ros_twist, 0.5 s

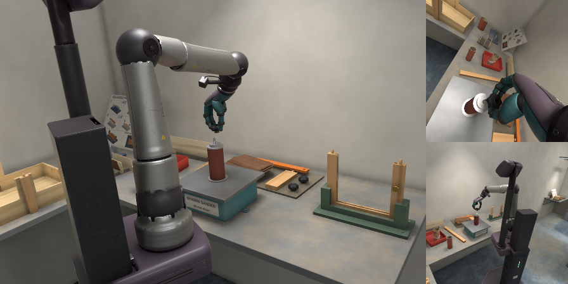R 376 271 1093, 0 -1 -100, -8 100 -1, 30, tips 15 23 124, 24 70 125, 6 67 126, -10 42 56, -22 42 51. Base. Camera -180 -762 1427, 44 84 -32, 87 -49 -9

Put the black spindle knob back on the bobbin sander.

twist: {linear: {x: -0.006, y: 0.003, z: -0.015}, angular: {x: 0.01, y: -0.01, z: 0.03}}
gripper: {position: 0.015}
thumb: {thumb_x: 0.000, thumb_y: 0.000, thumb_z: 0.000}
index: {index_x: 0.000, index_y: 0.000, index_z: 0.000}
middle: {middle_x: 0.000, middle_y: 0.000, middle_z: 0.000}
ring: {ring_x: 0.000, ring_y: 0.000, ring_z: 0.000}
little: {little_x: 0.000, little_y: 0.000, little_z: 0.000}
cmd_vel: {linear: {x: 0.000, y: 0.000}, angular: {z: 0.000}}
